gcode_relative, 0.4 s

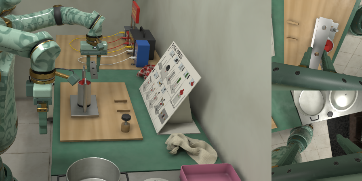R 278 -368 298, 0 0 -100, 0 -100 0, 110. L 461 200 201, 0 0 -100, -100 0 0, 28. Base. Camera 329 -1328 875, 19 88 -45, 98 -17 8

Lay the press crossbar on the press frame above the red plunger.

T2 G91 G1 X-2.7 Y0.8 Z2.2 A0.0 B0.0 C0.0 S17.5
